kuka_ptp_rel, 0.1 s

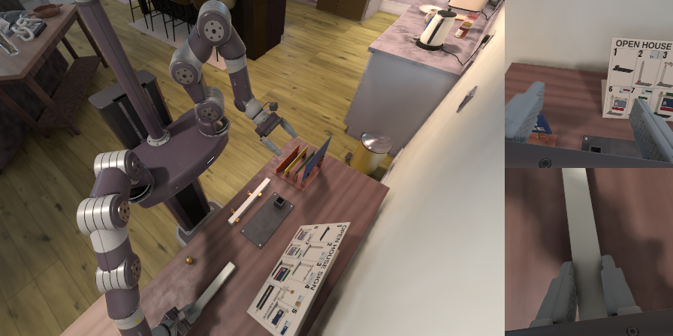R joints 40 84 39 25 -148 -65 -153, 403 -338 49, -1 63 -77, 100 1 0, 30. L joints 43 -18 48 143 138 55 -1, 348 289 424, 86 6 -50, 1 -99 -10, 94. Torso joints 845. Base. Camera 630 -224 1071, -39 43 -81, 76 64 -2

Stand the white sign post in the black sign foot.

R: PTP_REL {A1 0.00, A2 -4.05, A3 2.22, A4 2.12, A5 0.07, A6 0.24, A7 -0.17}
R: GRIP(0.5)
